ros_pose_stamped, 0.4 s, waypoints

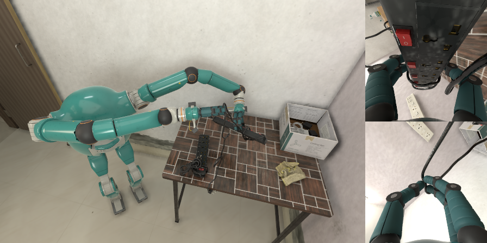R 524 443 455, 50 85 14, -60 46 -65, 0, tips 0 -11 145, 12 3 146, -12 6 148. L 479 651 193, 72 -49 -50, -11 63 -77, 62, tips 0 39 145, 12 -40 146, -12 -40 146. Camera 977 -9 972, -63 37 -68, 51 86 0
right_pose: {position: {x: 0.5243, y: 0.4432, z: 0.4546}, orientation: {x: -0.506, y: 0.417, z: 0.121, w: 0.745}}
right_gripper: {position: 0.0000}
right_thumb: {thumb_x: 0.0000, thumb_y: -0.0110, thumb_z: 0.1454}
right_index: {index_x: 0.0115, index_y: 0.0032, index_z: 0.1461}
right_middle: {middle_x: -0.0115, middle_y: 0.0065, middle_z: 0.1483}
left_pose: {position: {x: 0.4786, y: 0.6514, z: 0.1935}, orientation: {x: -0.212, y: 0.840, z: -0.374, w: 0.332}}
left_gripper: {position: 0.0616}
left_thumb: {thumb_x: 0.0000, thumb_y: 0.0386, thumb_z: 0.1450}
left_index: {index_x: 0.0115, index_y: -0.0400, index_z: 0.1462}
left_middle: {middle_x: -0.0115, middle_y: -0.0402, middle_z: 0.1465}

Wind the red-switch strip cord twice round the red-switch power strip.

right_pose: {position: {x: 0.5111, y: 0.4518, z: 0.4488}, orientation: {x: -0.474, y: 0.458, z: 0.190, w: 0.728}}
right_thumb: {thumb_x: 0.0000, thumb_y: 0.0176, thumb_z: 0.1285}
right_index: {index_x: 0.0115, index_y: -0.0170, index_z: 0.1338}
right_middle: {middle_x: -0.0115, middle_y: -0.0202, middle_z: 0.1329}
left_pose: {position: {x: 0.4825, y: 0.6728, z: 0.2053}, orientation: {x: -0.171, y: 0.887, z: -0.265, w: 0.338}}
left_gripper: {position: 0.0467}
left_thumb: {thumb_x: 0.0000, thumb_y: 0.0083, thumb_z: 0.1365}
left_index: {index_x: 0.0115, index_y: -0.0149, index_z: 0.1413}
left_middle: {middle_x: -0.0115, middle_y: -0.0154, middle_z: 0.1417}
